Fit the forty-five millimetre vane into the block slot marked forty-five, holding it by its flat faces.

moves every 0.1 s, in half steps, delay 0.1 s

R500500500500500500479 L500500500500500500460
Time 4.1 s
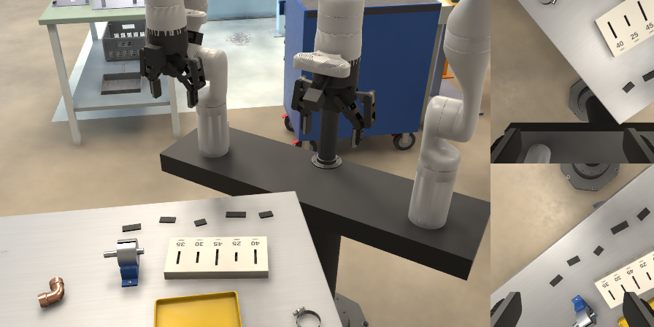C532 R462615490500600500585500447085e457536568 L536616450500600500415500553085e603533491

R507512498500496500500 L496504502502496504460
R518530494500490500500 L488510503503490510460
R531552489500484500500 L480518502503484515500
R542570485500480500500 L473524505505482519500
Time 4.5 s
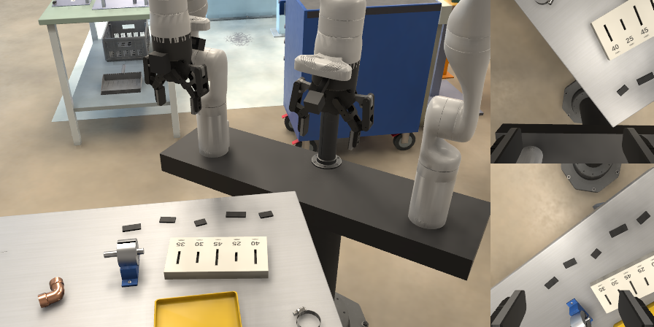C532 R465619489500600500587500452073e457536567 L534617451495600501413495548080e604533492

R549580483500478500500 L469528507507480521460
R550584481500480500500 L467528507506478522462
R550582481497480500500 L467528507506480522500
R549582483497478500500 L467528507506480522500
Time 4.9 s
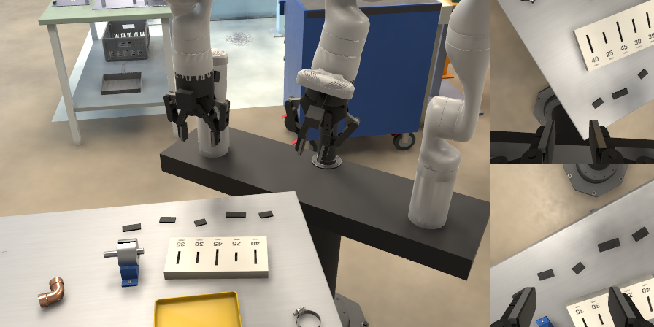C532 R475637485500600501594500466064e457539560 L527623452480598504408480534024e606533494

R549582483498478499500 L467530507507480523500
R550584481500478500500 L468528505507478523500
R548582481500478500500 L469528504506478522500
R544580486498480499500 L469526507506478522500
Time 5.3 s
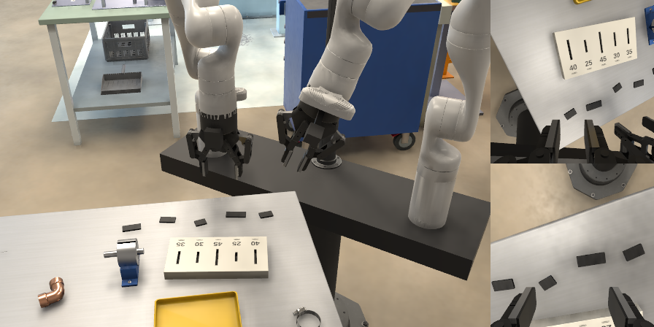C532 R486656481500600501598500482064e457544548 L520630454464593505408464518022e607532496

R531566489497482500500 L476522504504480521500
R517544495497482500500 L483514502504484518500
R505522497498488499500 L490506503503490512500
L496502502
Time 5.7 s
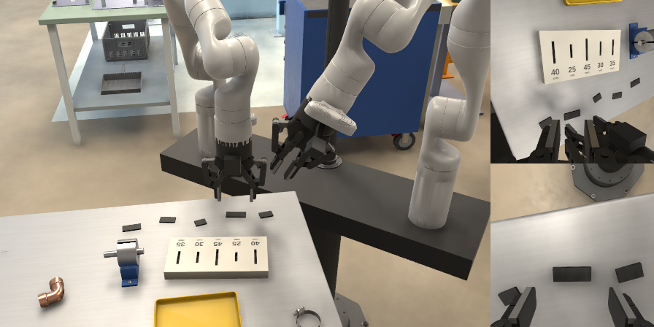C532 R492668479500600500600500496064e458549539 L515634454452587502413452504022e609532498

R500500500
hold
hold
R498510499
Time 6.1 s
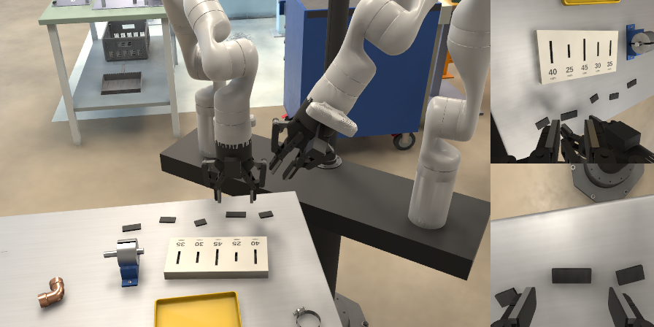C532 R492669479500600500600500497064e458550538 L515634455450587502413450503022e609532499

R498524499
R499534502
R500534500
R500528500
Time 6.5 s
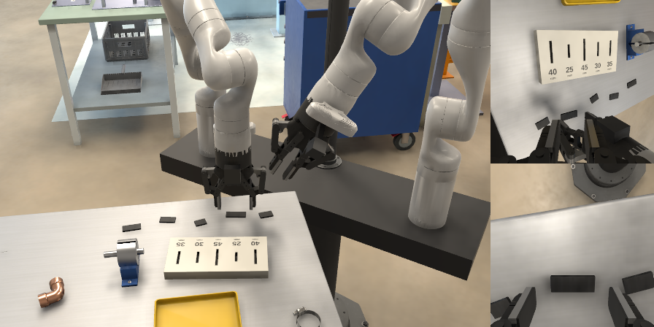C532 R492674479500600500600500497064e458551536 L515634455450587502413450503022e609532499

R500518500
R502508501
hold
R500500500
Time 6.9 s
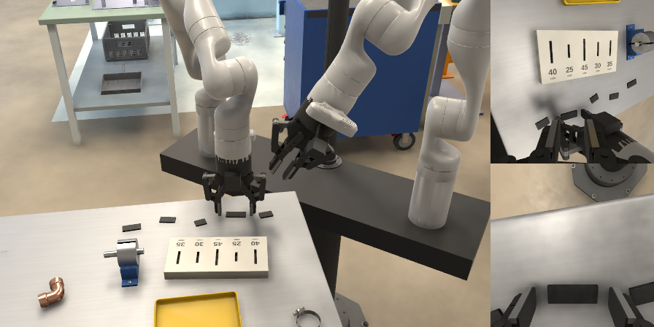C532 R492678479500600500600500497064e458553534 L515634455450587502413450503022e609532499

R498498499500500500469
hold
R501500498
hold
hold
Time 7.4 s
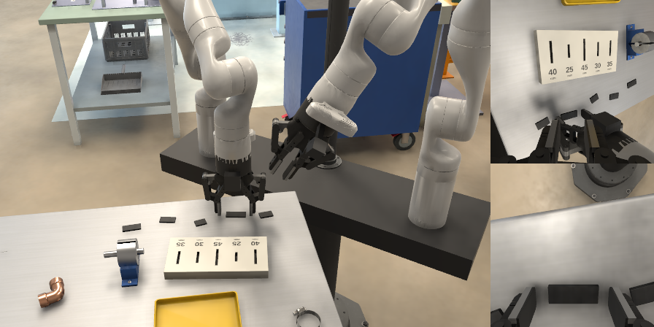C532 R491678479500600500600500497063e458553534 L515634455450587502413450503022e609532499

hold
hold
hold
hold
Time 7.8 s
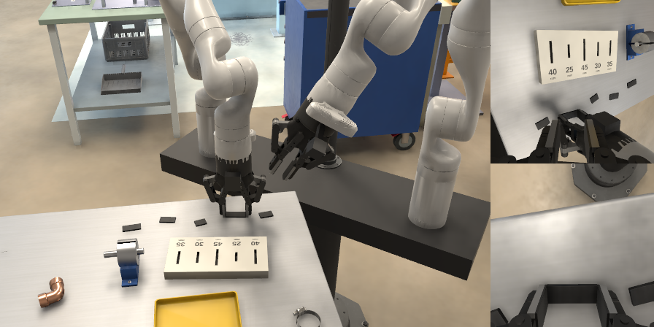C532 R492678479500600500600500497044e458553534 L515634455450587502413450503022e609532499

hold
R500484500501504498500
R500464500502508497500
R498450499507516491500e490490515
R498450499514524486500
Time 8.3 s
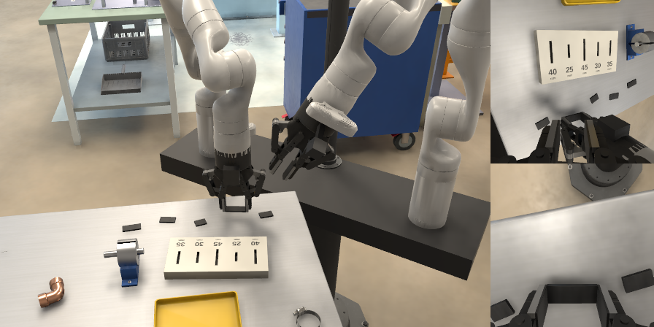C532 R492672479502600501600498492044e457552536 L515634455450587502413450503022e609532499

R496460489516528482500
R497476485519528482500
R492490484519528482500
R492490484516528482500
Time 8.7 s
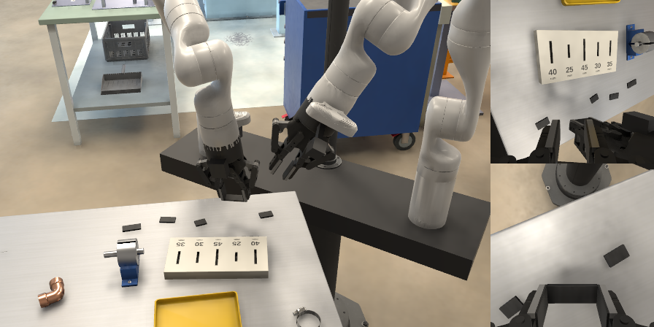C532 R491665476516598511595488471044e453553535 L515634455450587502413450503022e609532499

R494490482516528482500
R495490481516528482500
R494492482518528481500
R494492482516530482500
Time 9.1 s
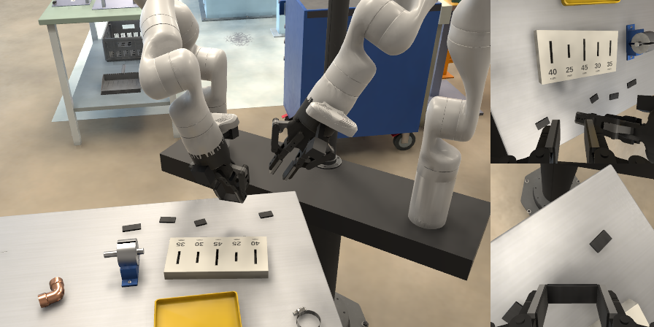C532 R490662473532593518584481450044e446559530 L515634455450587502413450503022e609532499

R494490482516530482500
R495490481515528481500
R495490481515528481500 L493502499
R496490482516528482500 L487506500
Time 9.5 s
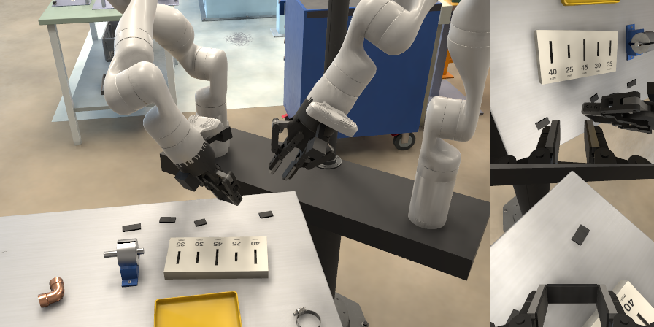C532 R488660469548585520568478430044e439565526 L515634455450587502413450503022e609532499

R494488482516528482500 L477510500
R494490482516528482500 L469512501
R492490481516528482500 L462514503
R496488479515528481500 L463514502
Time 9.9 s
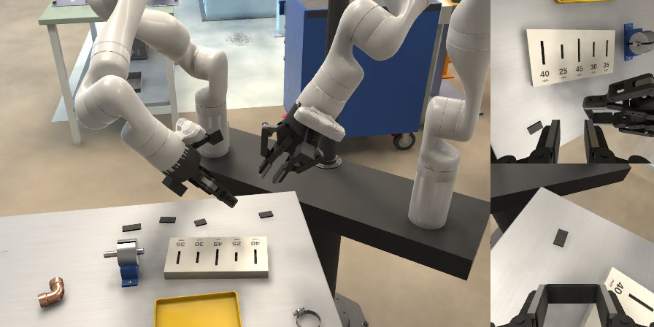C532 R487657465563576518548481415044e432570524 L509637455450587502413450503022e607533495

R493488479515528481500 L463516502
R495488481515528481500 L462514500
R495488481515530484500 L463514502
R495488481515530484500 L463516502
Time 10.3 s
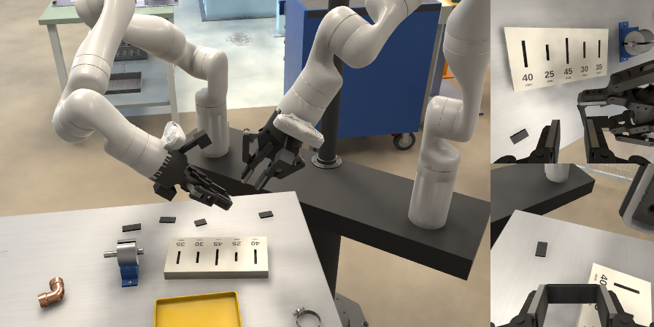C532 R486655460575565511526486404044e425575524 L500640455451587502413451503022e602534488

R494490482516528482500 L465514503
R492492484515528481500 L469512501
R497492488512524484500 L477508500
R496494492510520487500 L486506499
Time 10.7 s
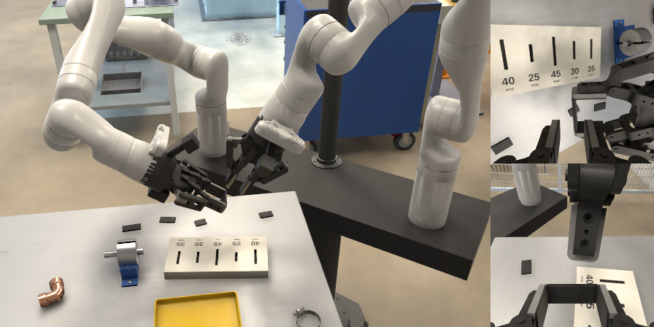C532 R484652456584553501504496400044e419577526 L493643455451587502413451503022e596536484

R498496496506512492500 L493502499
hold
R503500500
hold
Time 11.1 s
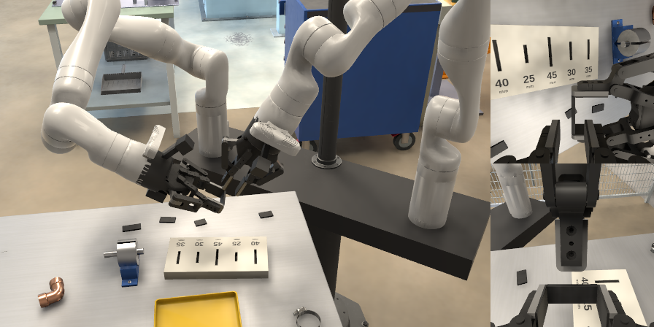C532 R484652455587549497496500400044e417577528 L492644455450587502413450504022e594536482

hold
hold
L490516500
L483530499
L484532500501500498500
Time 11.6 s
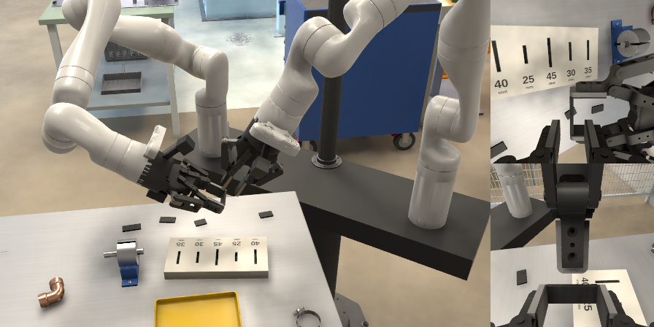C532 R484652456587550497497500400044e417577528 L491645455450587502413450504022e593537482

L490518500
L494508501
hold
hold
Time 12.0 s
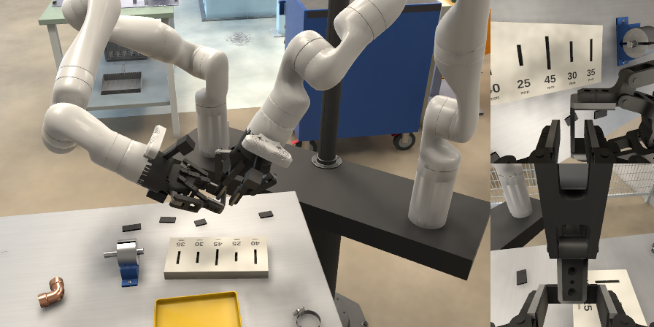C532 R484652455587550497497500400044e417577528 L489650455451587502413451503022e590538479

L500500500500500500478
hold
hold
hold
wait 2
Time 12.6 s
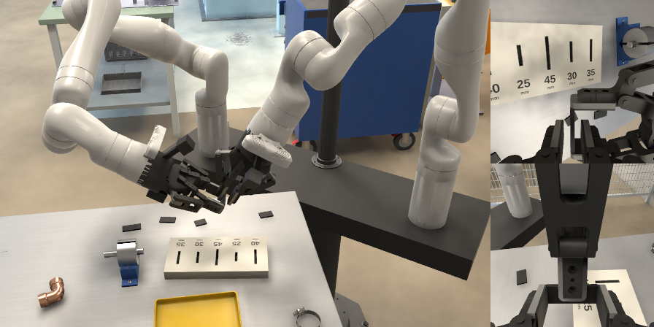C532 R484652455587550497497500400044e417577528 L488650455451587502413451503009e590538479

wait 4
R500500500500500500518
hold
hold
hold
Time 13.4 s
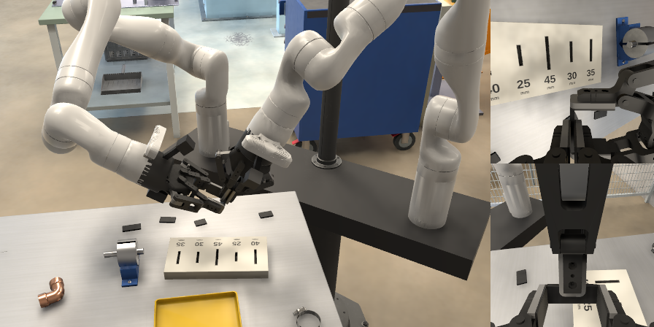C532 R484652455587550497497500400044e417577528 L488650455451587502413451503003e590538479

hold
hold
hold
hold
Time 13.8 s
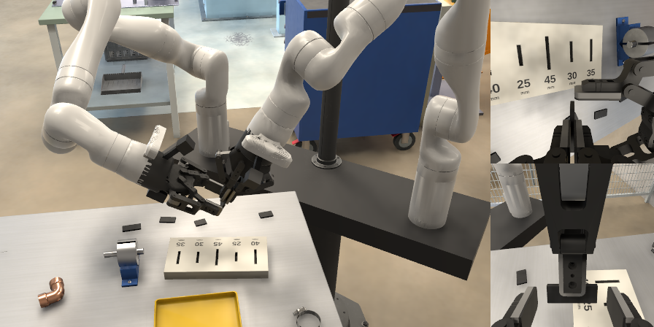C532 R484652455587550497497500400062e417577528 L488650455451587502413451503003e590538479

R489494501
R472484503 L498502499
R454480510 L495508491499498492500
R447482519 L492520478499498479500
R443488527e484490523 L489528466499498469500
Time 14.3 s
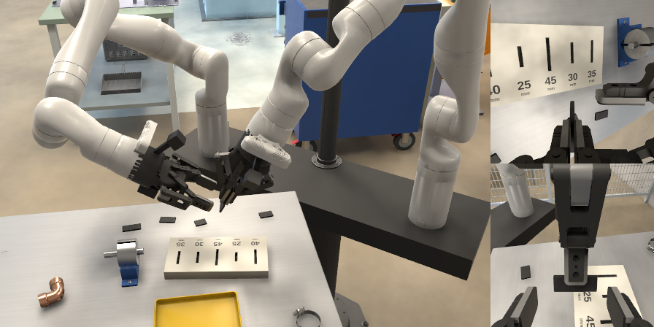C532 R479649457587550497496500400062e415576530 L488650454453588502412453503003e588539478

R448494533 L486536456499498466500
R459498536 L485538455500498464500
R464500533 L483540456500498464500
R474500523 L486540463499498466500
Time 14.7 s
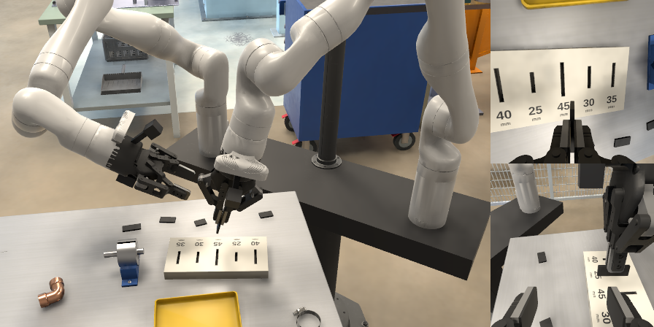C532 R468647464587550497496500400062e411574536 L485657446475597501403475502003e571547473

R485500513 L491542475499498466500
R492500507 L495536486498498473500
L499526494
L500514497498500496500
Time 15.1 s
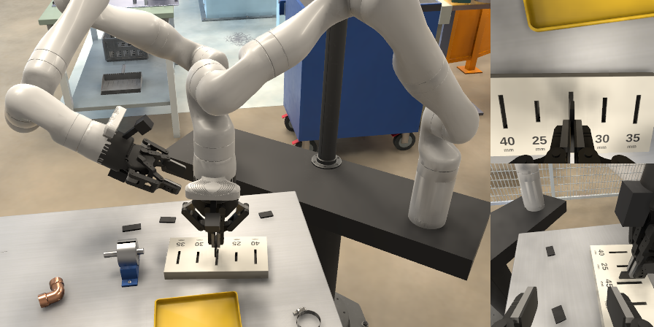C532 R463647467587550497496500400062e409574539 L483666440498600501400498500003e553559468

L500506500
hold
hold
hold
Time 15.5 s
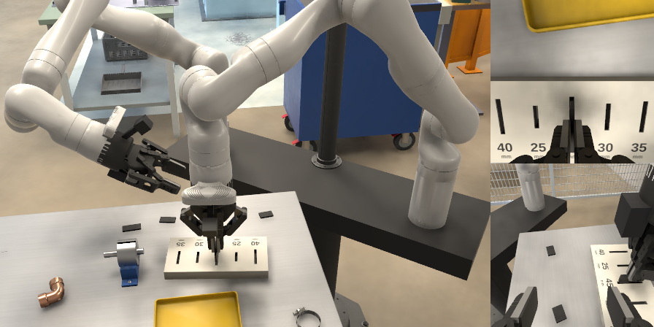C532 R463647467587550497497500400062e409574539 L483668440500600500400500500003e551561468

L500504500
L500508500
L501510498
L501508498
L501506498
